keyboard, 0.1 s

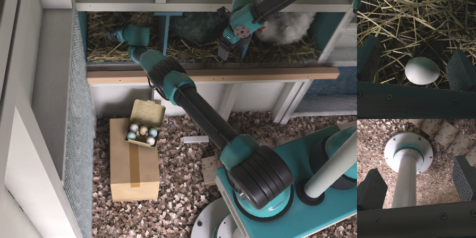R 294 1029 969, 0 100 0, 73 0 69, 94. L -145 1278 1265, -49 57 66, 80 0 60, 94. Camera 1929, 8 84 53, 100 -9 0

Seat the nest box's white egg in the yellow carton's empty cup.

L> d1
